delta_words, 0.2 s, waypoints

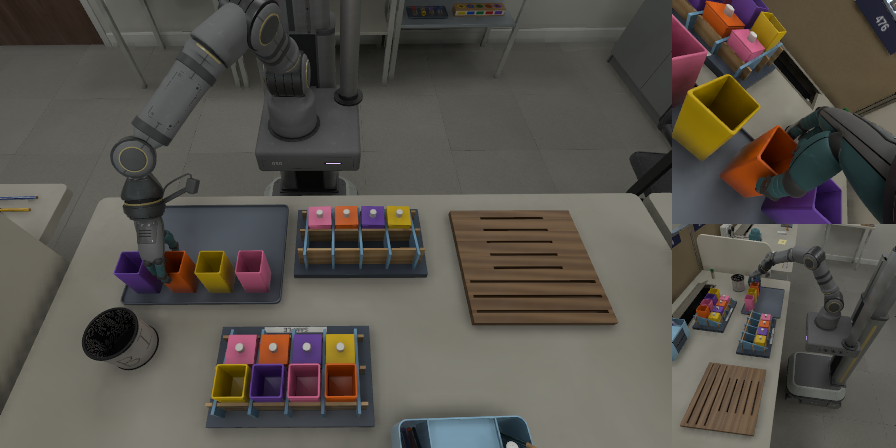R -322 608 307, 0 100 0, 0 0 -100, 31, tips 13 8 104, 13 68 105, 6 36 63. Base. Camera 694, -1 83 55, 100 1 0

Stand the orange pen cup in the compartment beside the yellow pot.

R close 16t501520497i502481497m500500498 B500500500
